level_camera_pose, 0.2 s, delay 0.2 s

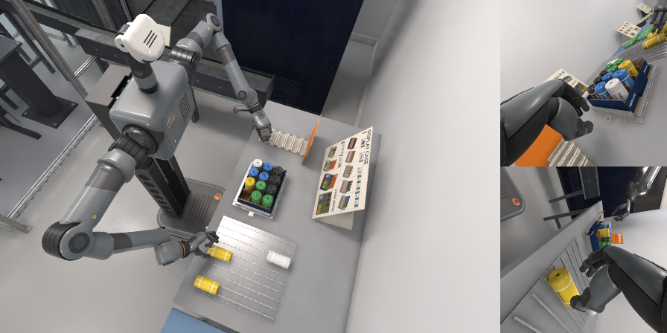R -146 1193 253, 60 76 -24, 35 1 94, 51, tips 17 13 124, 27 80 125, 6 80 124, -13 40 66. L 87 1147 792, 22 91 -36, -46 42 78, 20, tips 17 -29 123, 25 -65 124, 6 -65 124, -13 -40 66. Base. Camera 1275, 2 88 48, 100 -2 0
R464798313560576476535501594051t500500500i500500500m500500500r500500500 L522787448522591464454542578020t500500500i500500500m500500500r500500500 B500500500

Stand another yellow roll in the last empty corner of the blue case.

R464799313560576476535501593051t499500500m500501500
